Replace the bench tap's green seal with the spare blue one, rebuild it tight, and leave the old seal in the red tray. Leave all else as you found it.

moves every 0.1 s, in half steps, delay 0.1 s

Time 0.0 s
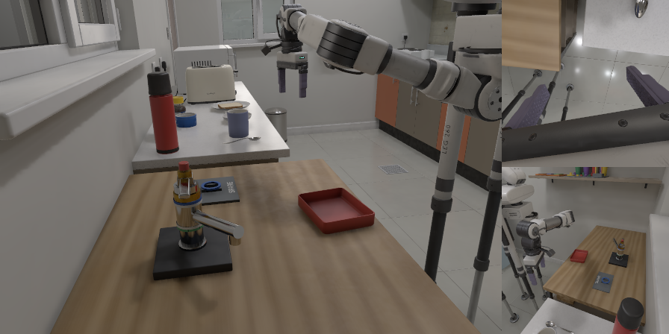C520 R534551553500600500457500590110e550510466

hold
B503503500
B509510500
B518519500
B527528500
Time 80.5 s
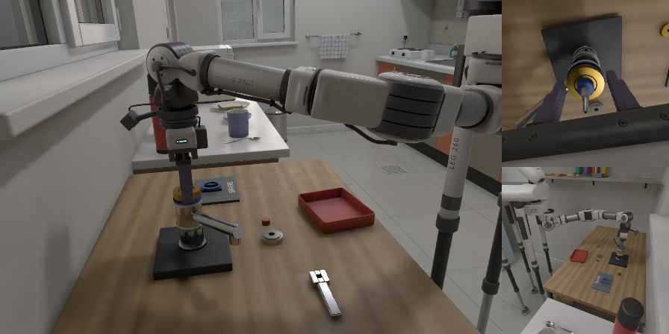C520 R467568410499600500490500600058e552528381

R500500500498528499500
hold
R500500500500500500500
hold
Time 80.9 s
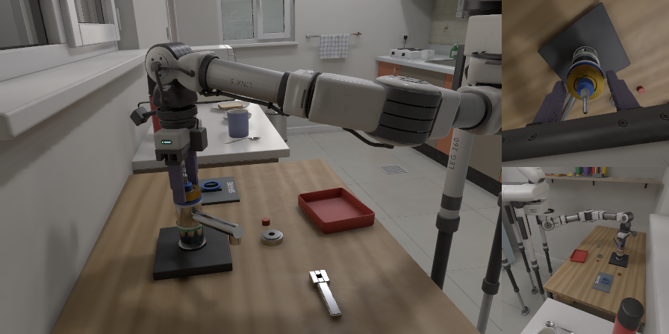C520 R467568410500600500522500598058e551529382

hold
R500500500500500500478
hold
hold
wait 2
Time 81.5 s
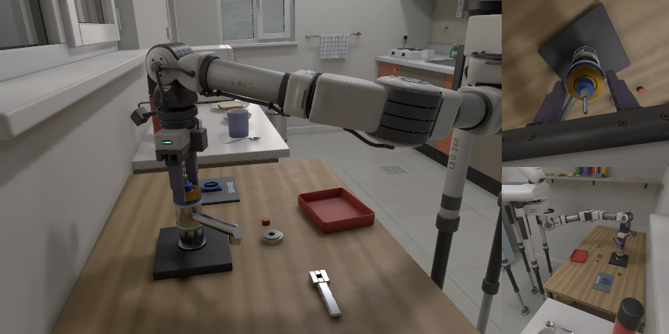C520 R467569410500600500522500598058e551529381

hold
R500500500500492500500
R500500500500454500500
R500500500500412500500
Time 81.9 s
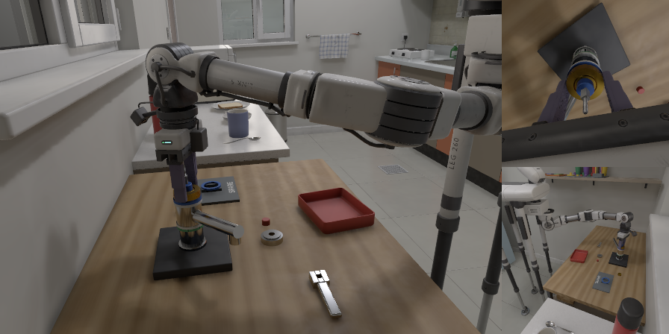C520 R467569410500600500520500598048e551529381

R500500500500388500500
R500500500500382500500
R500500500500382500500
R500500500500382500500
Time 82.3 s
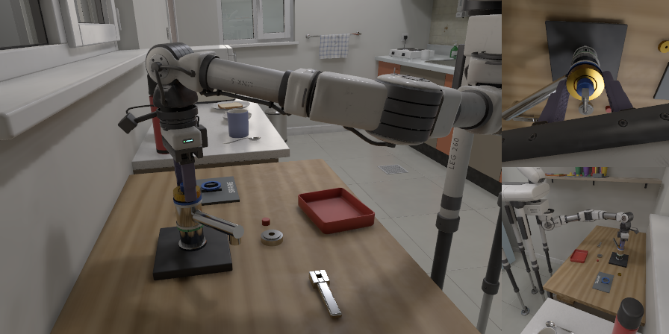C520 R467569410500600500452500588048e551528381

R500498500500382500500
R500498500500382500500
R500498500500382500500
R500498500500382500500
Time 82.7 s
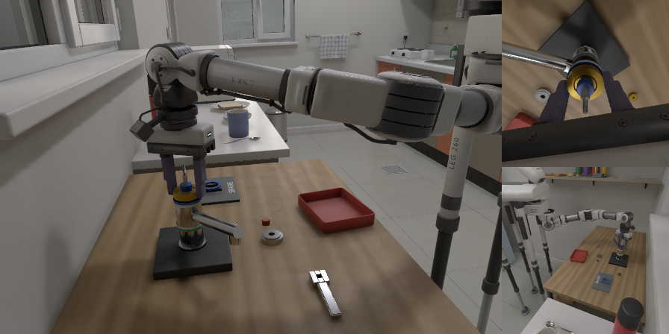C520 R467569410499600500403499524048e552527381

R500498500500382500500
R500498500500382500500
R500498500500382500500
R500498500500382500500
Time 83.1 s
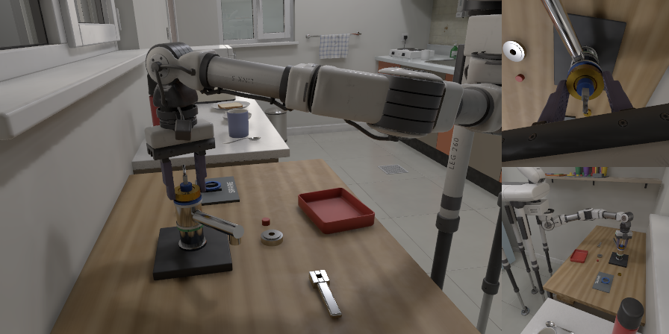C520 R467568410499600500417500444048e552525381

R500498500500382500500
R500498500500382500500
R500498500500382500500
R500498500500382500500
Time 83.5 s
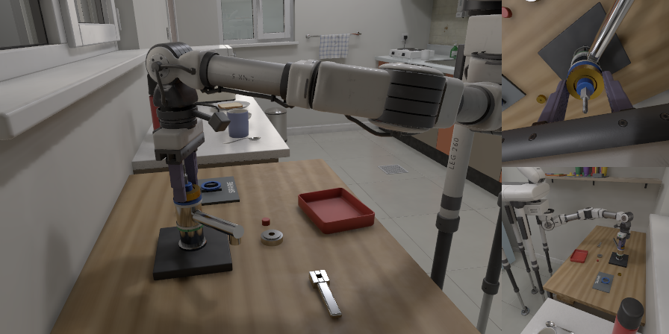C520 R467568410499600500485500401048e552524381

R500498500500382500500
R500498500500382500500
R500498500500382500500
R500498500500382500500
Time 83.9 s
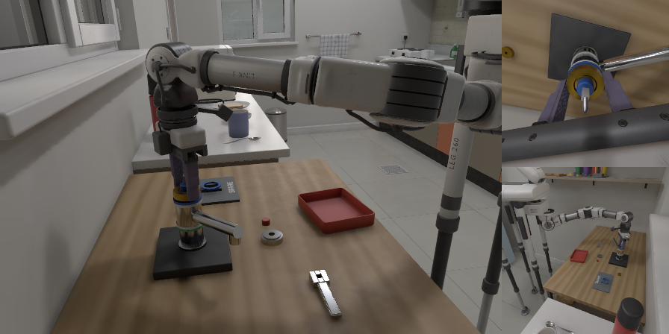C520 R467568410499600500563500422048e553522382

R500498500500382500500e499496502
R500498500500382500500
R500498500500382500500
R500498500500382500500
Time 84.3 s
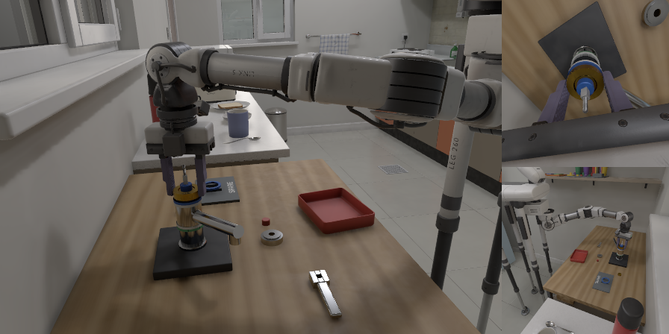C520 R467568410499600500600501494048e553521382

R500498500500382500500
R500498500500390500500
R500498500500428500500
R500500500500470500500
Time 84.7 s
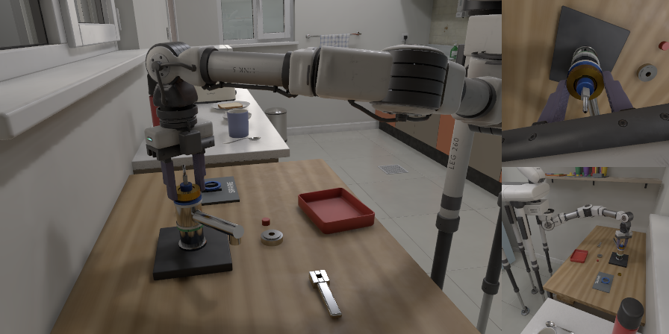C520 R467568410500600500573500569048e553518382

hold
hold
R500500500500500500510
hold
hold
